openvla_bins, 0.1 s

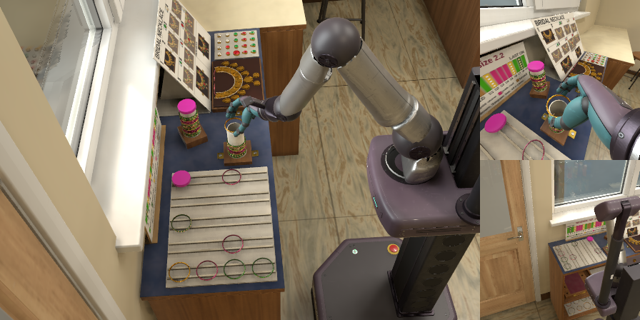R -18 -110 1553, -51 59 62, -24 -79 56, 57, tips 15 11 125, 23 82 126, 7 83 126, -10 41 62, -22 40 56. Base. Camera 1297, -6 -62 -78

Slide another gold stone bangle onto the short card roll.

128 132 132 128 128 128 112 128 128 128 128 128 128 128 128 128 128 128 128 128 128 128 128 128 128
